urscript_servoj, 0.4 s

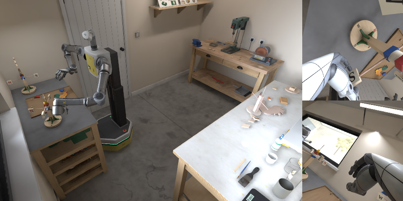R joints 26 86 -84 139 -74 -63 130, 436 -227 1092, 75 30 -59, 56 17 81, 23, tips 15 31 134, 25 70 135, 7 71 135, -11 43 71. L joints 39 54 -30 87 119 -96 97, 556 231 1037, -46 -89 2, 2 1 100, 33, tips 14 -16 125, 17 -85 126, 7 -47 73, -11 -44 65. Torso joints 823. Base. Camera 796 1778 2081, -53 -61 -59, -76 65 0
servoj([0.4523, 1.4939, -1.4693, 2.4290, -1.2888, -1.0908, 2.2627]) # right
rq_move(198) # right
set_thumb([0.015, 0.031, 0.134]) # right
set_index([0.025, 0.070, 0.135]) # right
set_middle([0.007, 0.071, 0.135]) # right
set_ring([-0.011, 0.043, 0.071]) # right
servoj([0.6781, 0.9380, -0.5282, 1.5221, 2.0683, -1.6812, 1.6938]) # left
rq_move(173) # left
set_thumb([0.014, -0.016, 0.125]) # left
set_index([0.017, -0.085, 0.126]) # left
set_middle([0.007, -0.047, 0.073]) # left
set_ring([-0.011, -0.044, 0.065]) # left
set_torso([0.823])
set_base([0.000, 0.000, 0.0000])

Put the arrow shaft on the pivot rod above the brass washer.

servoj([0.4625, 1.4955, -1.4637, 2.4156, -1.2657, -1.0694, 2.2804]) # right
rq_move(188) # right
set_thumb([0.015, 0.028, 0.134]) # right
set_index([0.025, 0.073, 0.135]) # right
set_middle([0.007, 0.074, 0.135]) # right
set_ring([-0.011, 0.044, 0.071]) # right
servoj([0.6832, 0.9375, -0.5278, 1.5042, 2.0686, -1.6911, 1.6832]) # left
rq_move(165) # left
set_thumb([0.013, -0.014, 0.128]) # left
set_index([0.016, -0.089, 0.129]) # left
set_middle([0.007, -0.047, 0.080]) # left
set_ring([-0.011, -0.043, 0.071]) # left
